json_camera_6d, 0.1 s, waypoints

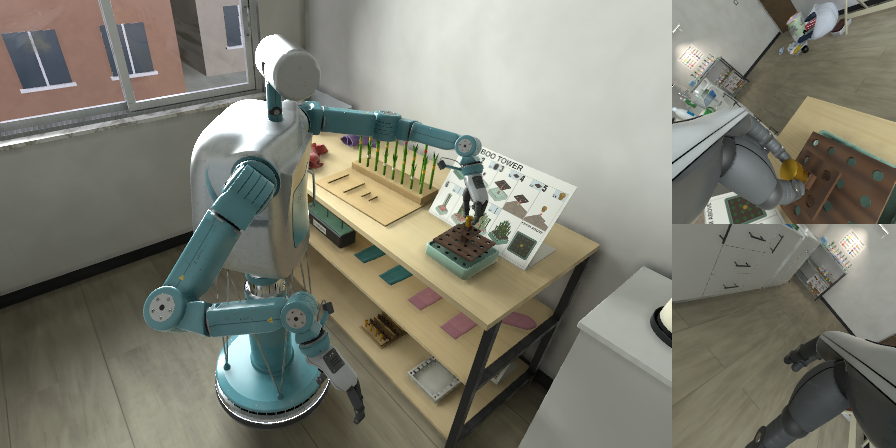R 7 374 899, -3 82 57, 72 41 -55, 96, tips 15 -12 123, 21 106 124, 4 106 125. L 420 -18 1301, -3 82 58, -33 -55 76, 13, tips 14 -27 124, 15 -65 126, 7 -45 62. Base. Camera 879, 2 -82 -57
{"right": {"position": [0.007, 0.374, 0.899], "rotation": [0.688, -0.394, 0.609, 0.725, 0.410, -0.554], "gripper": 0.096, "thumb": [0.015, -0.012, 0.123], "index": [0.021, 0.106, 0.124], "middle": [0.004, 0.106, 0.125]}, "left": {"position": [0.420, -0.018, 1.301], "rotation": [-0.942, 0.172, -0.288, -0.334, -0.552, 0.764], "gripper": 0.013, "thumb": [0.014, -0.027, 0.124], "index": [0.015, -0.065, 0.126], "middle": [0.007, -0.045, 0.062]}, "base": [0.000, 0.000, 0.000]}

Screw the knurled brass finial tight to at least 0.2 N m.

{"right": {"position": [0.006, 0.374, 0.900], "rotation": [0.690, -0.404, 0.601, 0.724, 0.410, -0.555], "gripper": 0.096, "thumb": [0.015, -0.012, 0.123], "index": [0.021, 0.106, 0.124], "middle": [0.004, 0.106, 0.125]}, "left": {"position": [0.419, -0.018, 1.301], "rotation": [-0.386, 0.524, -0.759, -0.922, -0.243, 0.301], "gripper": 0.019, "thumb": [0.015, -0.024, 0.124], "index": [0.015, -0.070, 0.126], "middle": [0.007, -0.045, 0.062]}, "base": [0.000, 0.000, 0.000]}
